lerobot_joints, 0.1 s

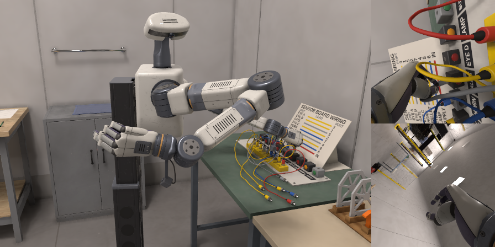R joints 104 26 103 125 -48 48 -135, -99 -525 453, -76 60 25, -60 -79 8, 12, tips 15 28 125, 15 66 125, 6 44 74, -10 40 66, -22 39 59. L joints 59 28 -76 63 2 -50 18, 765 280 97, 40 69 -60, -87 50 0, 0, tips 15 -35 124, 17 -54 126, 7 -44 74, -10 -40 66, -21 -39 60. Torso joints 817. Base. Camera 58 -1311 710, 6 96 -29, 100 -7 0
{"right_j1.pos": 103.7, "right_j2.pos": 26.1, "right_j3.pos": 102.8, "right_j4.pos": 124.6, "right_j5.pos": -47.5, "right_j6.pos": 47.5, "right_j7.pos": -135.1, "right_grip.pos": 13, "right_thumb_x.pos": 15.1, "right_thumb_y.pos": 27.7, "right_thumb_z.pos": 124.6, "right_index_x.pos": 15.2, "right_index_y.pos": 65.9, "right_index_z.pos": 125.3, "right_middle_x.pos": 6.5, "right_middle_y.pos": 43.8, "right_middle_z.pos": 73.8, "right_ring_x.pos": -10.0, "right_ring_y.pos": 40.5, "right_ring_z.pos": 66.2, "right_little_x.pos": -21.6, "right_little_y.pos": 38.8, "right_little_z.pos": 59.1, "left_j1.pos": 58.6, "left_j2.pos": 27.7, "left_j3.pos": -76.1, "left_j4.pos": 62.9, "left_j5.pos": 2.2, "left_j6.pos": -49.9, "left_j7.pos": 18.0, "left_grip.pos": 0, "left_thumb_x.pos": 15.2, "left_thumb_y.pos": -35.2, "left_thumb_z.pos": 124.4, "left_index_x.pos": 16.6, "left_index_y.pos": -54.4, "left_index_z.pos": 126.3, "left_middle_x.pos": 6.5, "left_middle_y.pos": -43.9, "left_middle_z.pos": 74.4, "left_ring_x.pos": -9.8, "left_ring_y.pos": -40.3, "left_ring_z.pos": 66.0, "left_little_x.pos": -21.4, "left_little_y.pos": -38.7, "left_little_z.pos": 59.6, "t1.pos": 816.5, "forward.pos": 0.0, "left.pos": 0.0, "turn_left.pos": 0.0}

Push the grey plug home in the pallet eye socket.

{"right_j1.pos": 103.7, "right_j2.pos": 26.0, "right_j3.pos": 102.8, "right_j4.pos": 124.6, "right_j5.pos": -47.5, "right_j6.pos": 47.5, "right_j7.pos": -135.1, "right_grip.pos": 13, "right_thumb_x.pos": 15.0, "right_thumb_y.pos": 28.1, "right_thumb_z.pos": 124.7, "right_index_x.pos": 15.2, "right_index_y.pos": 65.8, "right_index_z.pos": 125.3, "right_middle_x.pos": 6.4, "right_middle_y.pos": 43.9, "right_middle_z.pos": 74.0, "right_ring_x.pos": -10.0, "right_ring_y.pos": 40.5, "right_ring_z.pos": 65.8, "right_little_x.pos": -21.3, "right_little_y.pos": 39.0, "right_little_z.pos": 59.2, "left_j1.pos": 58.6, "left_j2.pos": 27.7, "left_j3.pos": -76.1, "left_j4.pos": 62.7, "left_j5.pos": 2.1, "left_j6.pos": -49.8, "left_j7.pos": 18.0, "left_grip.pos": 0, "left_thumb_x.pos": 15.6, "left_thumb_y.pos": -45.1, "left_thumb_z.pos": 121.4, "left_index_x.pos": 18.1, "left_index_y.pos": -42.7, "left_index_z.pos": 122.1, "left_middle_x.pos": 6.5, "left_middle_y.pos": -43.9, "left_middle_z.pos": 72.4, "left_ring_x.pos": -9.8, "left_ring_y.pos": -40.3, "left_ring_z.pos": 64.0, "left_little_x.pos": -20.9, "left_little_y.pos": -38.7, "left_little_z.pos": 57.6, "t1.pos": 816.5, "forward.pos": -0.1, "left.pos": 0.1, "turn_left.pos": 0.0}
